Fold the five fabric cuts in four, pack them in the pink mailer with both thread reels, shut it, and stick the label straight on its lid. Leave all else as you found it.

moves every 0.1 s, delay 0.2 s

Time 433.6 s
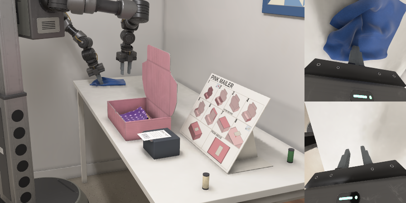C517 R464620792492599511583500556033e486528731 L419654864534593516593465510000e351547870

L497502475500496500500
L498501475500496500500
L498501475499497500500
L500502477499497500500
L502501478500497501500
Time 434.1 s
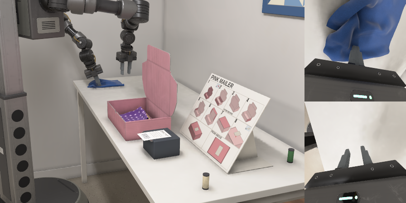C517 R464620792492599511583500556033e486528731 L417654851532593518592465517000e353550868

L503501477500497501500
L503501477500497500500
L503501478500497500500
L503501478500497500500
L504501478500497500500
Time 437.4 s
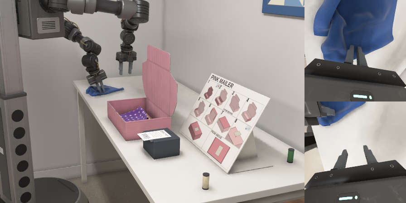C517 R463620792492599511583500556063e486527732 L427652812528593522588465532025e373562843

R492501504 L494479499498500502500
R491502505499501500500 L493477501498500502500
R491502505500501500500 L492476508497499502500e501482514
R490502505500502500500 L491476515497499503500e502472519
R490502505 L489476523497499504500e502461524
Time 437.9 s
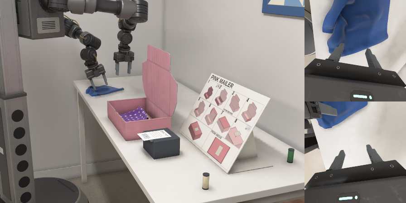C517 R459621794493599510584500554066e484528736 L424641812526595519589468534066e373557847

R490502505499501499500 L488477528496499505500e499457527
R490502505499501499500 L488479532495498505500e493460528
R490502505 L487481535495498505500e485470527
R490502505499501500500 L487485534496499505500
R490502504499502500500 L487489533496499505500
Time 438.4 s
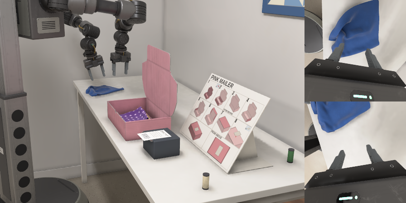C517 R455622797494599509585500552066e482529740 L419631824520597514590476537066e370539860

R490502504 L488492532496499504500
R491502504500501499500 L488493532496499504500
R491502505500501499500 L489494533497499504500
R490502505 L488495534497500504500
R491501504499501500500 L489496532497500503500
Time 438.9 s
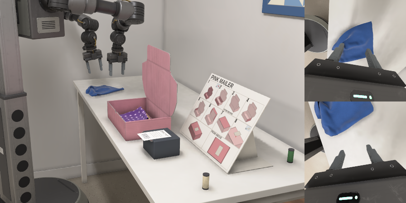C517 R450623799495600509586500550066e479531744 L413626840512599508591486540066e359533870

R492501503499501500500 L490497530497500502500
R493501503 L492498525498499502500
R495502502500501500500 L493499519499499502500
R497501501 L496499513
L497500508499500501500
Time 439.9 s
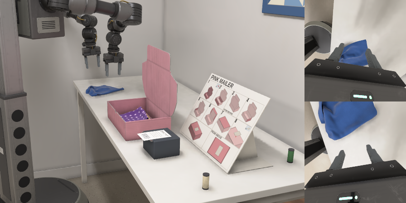C517 R445624801496600508587500549066e477532748 L407624858506600502591493541066e351531876

R498500501500498500500 L501500500500502500500
R495500501499495500500 L502500500500504501500
R492500502499493499500 L503500501500505501500e506495498
R488500503499490499500 L505501500500507501500
R485501503499488499500 L507501500500509501500
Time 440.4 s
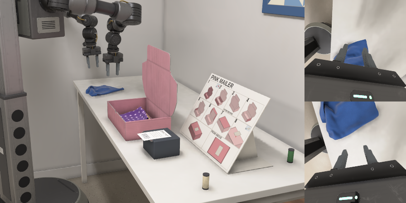C517 R443624802496600507584500555030e476532749 L408625858506600502593494536032e352530875

R483503504499485500500 L508502500500511502500
R481504505499483500500 L508503500500513502500
R480505505499482499500 L509505500500514502500
R479506505500482499500 L509506500500514502500
R479507506500482499500 L508507500500513502500
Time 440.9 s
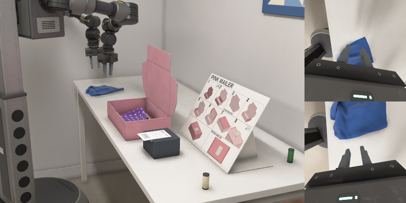C517 R434626804495600504565500576030e471532756 L412626858503600501599497516032e358529872

R480507506499482499500 L508507500500513501500
R480507506499482499500e482498520 L508508499500514501500
R480508507500481499500e482498519 L507509499500514501500
R480508507500481499500e482501517 L508509499500514501500
R480509507500482499500 L508509500501514500500
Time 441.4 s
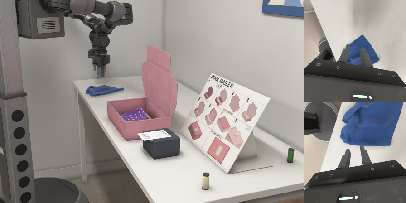C517 R424630808496600501538500593030e462533765 L416631858500600500600500492032e364530868

R479510507500482499500 L508510499500514500500
R480511508500482499500 L507512498500513500500
R480513508500481499500 L507514498500514500500
R480515508500481499500 L506516498500514500500
R480517508500482499500 L506517498500514500500
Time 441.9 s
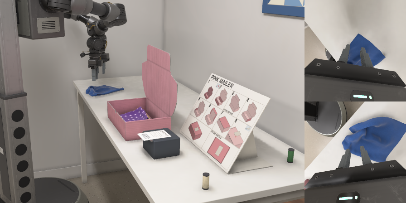C517 R415635811497600500510500600030e453535772 L419636858500600500596500470032e369533864

R481517508500483499500 L506517497500513500500
R483516508501484499500 L506517497500512500500
R485515507501486499500e482515505 L505516498501510500500
R488512506501489499500e485517502 L504513498501508499500
R491509504500491499500e488514501 L503510498500507499500
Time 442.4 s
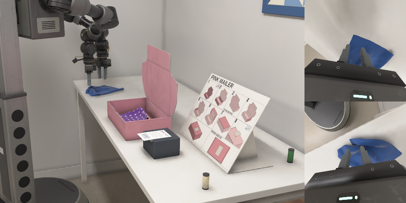C517 R406643815499600500481500598030e441541778 L422644856500600500587501450032e373538858

R494506503500494499500e492510500 L502507498500505500500
R496505502500496500500e495508499 L501505499500503500500
R499502501e498503500
Re500502499
hold
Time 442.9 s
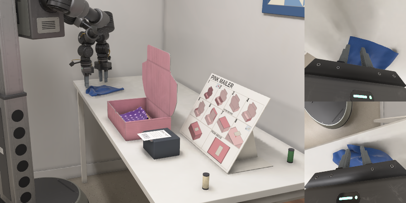C517 R403647816500600499471500596030e437545778 L423648856500600500583500444032e375540855

hold
hold
R499504499500501500500 L500503500500501500500
R499508499500503500500 L500507500500502500500
R499513498501504500500 L500511500500503500500
R500515498501505499500 L500512500500504500500
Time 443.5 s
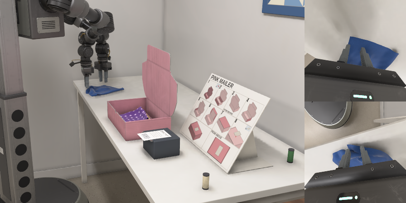C517 R403648816500600499472500596030e437547777 L423649856500600500582500443032e375541855

R500514498500505499500 L499512499500504500500
R499511499500504500500 L499509500500503500500
R500506499 L500505501
hold
hold
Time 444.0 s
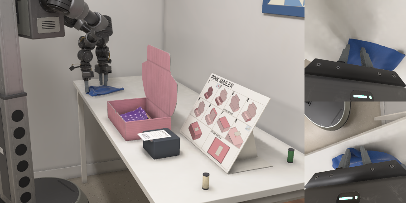C517 R402654815500600500479500598030e435551776 L423654856500600500579500439032e376545852

R500500500
hold
L499501500
R500501500 L499502500
R500502500 L500503500
R500503500 L500503499
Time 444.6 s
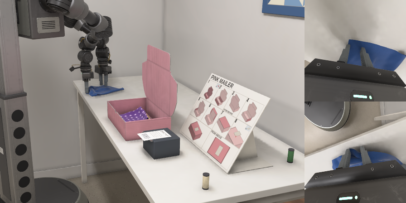C517 R403654815500600500479500598030e435552776 L423654856500600500579500439032e376545852

R500503500 L500503499
R499503500 L500502500
R499503500 L500503500
hold
hold
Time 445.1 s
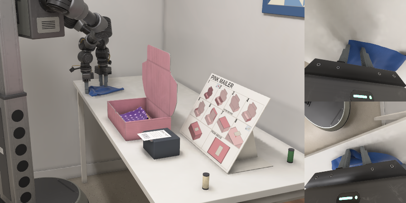C517 R403655815500600500479500598030e435552776 L423655856500600500579500439032e376546851

hold
R500503500500500500493 L500503500500500500493
R500502500
R500502500500500500493 L500502500500500500493
R500502500501500501493 L500502500500500501493
R500503501501500501493 L500503500500500501493
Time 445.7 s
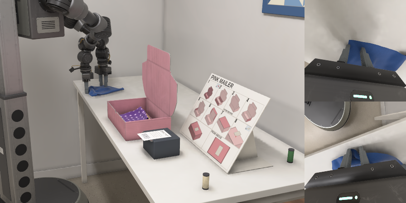C517 R403655815501600500479500598019e434552776 L423655856500600500579500439025e376546851

R500503501500500500493
R500502500500500500495 L499503500500500500493
R500502500500500500497
R500503501500500500497 L499502501500500500495
L499503501
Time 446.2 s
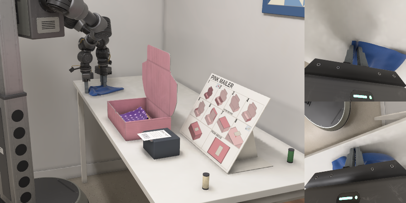C517 R403655815501600500479500598002e435552776 L423655856500600500579500439013e376546851

L499503500500500500497
R500502500
hold
hold
R500503500 L500503500500500501497
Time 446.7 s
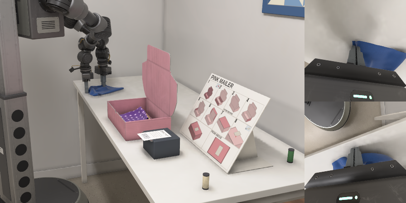C517 R402655815501600500479500598002e434552776 L423655856501600500579500439002e376546851

hold
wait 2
R500502500
hold
hold
R500503500
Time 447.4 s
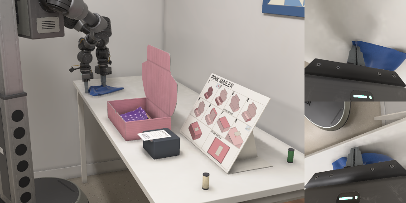C517 R402655815501600500479500598002e434552776 L423655856500600500579500439002e376546851

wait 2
R501502500500501501500 L500501501
R501500500 L500500501
R502497500500503501500 L501496501500499500500
R502492500500504500500 L501492500500498499500
R502488499500505500500 L502488500500498499500
R503485498500505500500 L501485500500497500500
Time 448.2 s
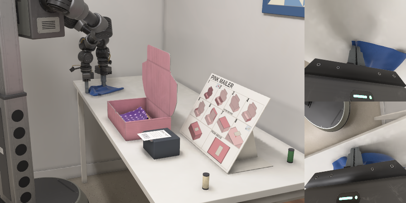C517 R403653815500600500483500599002e436552776 L424653856500600500580500440002e376545852

R504482498500507500500 L502481501500496500500
R505479498500508500500 L503479501500496500500
R506476498500508500500 L503477500500495500500
R507474496500507500500 L503474500500494501500
R508473496500507500500 L502473500500493501500
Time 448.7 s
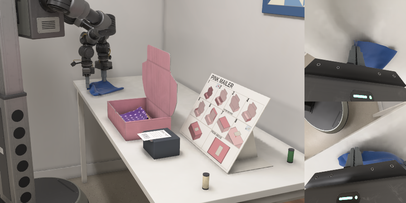C517 R405644814500600500494500600002e442547775 L425644856501600500583500445002e375538856

R508473496500507501500 L502472499499492500500
R509474496499507500500e514479499 L502473499499491500500
R510474496499506500500e512473502 L502473500500491500500
R510473495499504500500e512473501 L501474500500491500500
R510473494500503500500e513473499 L500473499500491500500
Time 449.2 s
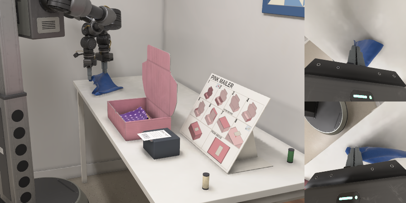C517 R410630812500600500506500600002e449538774 L426629856500600500591500458002e373530860

R510474494500502500500e513471498 L499474498500490500500
R510474494e512473497 L498474497500490501500
R509474493e511476496 L497474496500491501500
R508474493e510473496 L496474496500491500500
R508475492500498500500e509470497 L495475495500490500500
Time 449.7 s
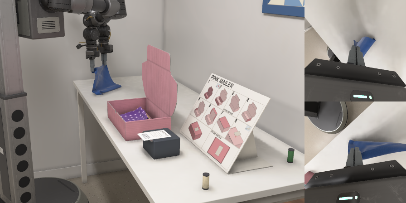C517 R414618810500600501509499600002e456524773 L425617855500600500596500472002e371522864

R506475491500497500500e509472495 L493475494499490500500e493480507
R505475489499496500500e509476493 L491475491499490500500e495474506
R505474489499495500500e510478492 L489474491500489500500e494472506
R504477488500494500500e507475493 L487477489500489501500e494476504
R503477488500493500500e505469493 L486476489500489501500e493477505
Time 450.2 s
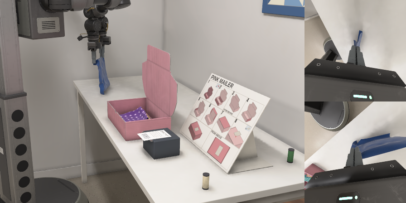C517 R418604804500600500502500600002e460511770 L421604851501600500600499492002e368511867

R502478488500493500500e505471493 L486477488500489500500e492478504
R502479488499493500500 L485479488499490500500e491477504
R501482489499494500500 L487483489499491500500
R501485491500494500500 L489486490500492501500
R501489493500495501500 L491488492500494501500
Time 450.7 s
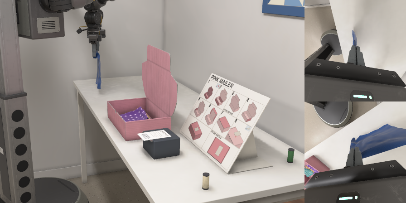C517 R419594799500600500492500600002e463499766 L415594846501600500600499507002e364500869

R501491494500496500500 L492491494500495500500e497488500
R500494496499497500500 L495494496e498487499
R500496497 L497496497500498500500e500489498
R500498499500499500500
hold
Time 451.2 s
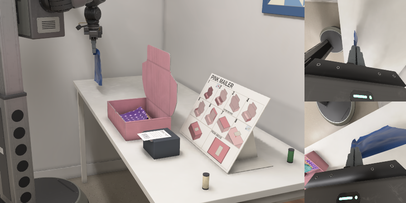C517 R419590797500600500485500599002e464495765 L411590843500600500599500515002e362495869

L500500500
hold
hold
R499500499
hold
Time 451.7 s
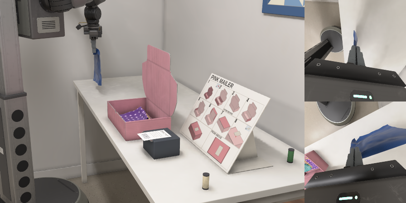C517 R419590797500600500485500599002e464495764 L411590843500600500599500515002e362495869

hold
hold
hold
hold
hold
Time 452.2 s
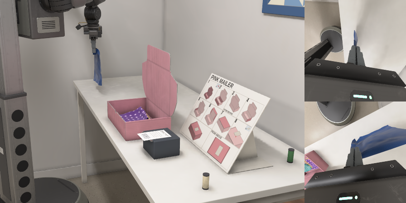C517 R419590797500600500485500599002e464495764 L411590843500600500599500515002e362495869

hold
hold
hold
hold
hold
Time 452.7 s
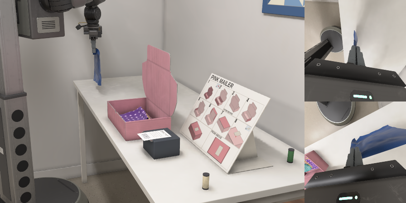C517 R419590797500600500485500599002e464495764 L411590843500600500599500515002e362495869

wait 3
L499500500
R499500499 L498500500500499500500
R498500498500499500500 L496500499
R497500498 L495500498500499500500
R495500497500498500500 L493500496500498500500
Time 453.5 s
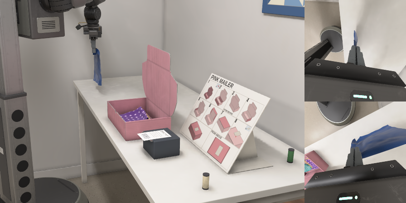C517 R418590796500600500484500599002e464495764 L410590843500600500599500516002e362495870

R494500496 L492500496
R493500495500498500500 L490500495500498500500
R492500495499497500500 L488500495500497500500
R491500495499497500500 L486500494500497501500
R490500494500497500500 L485501493500497501500
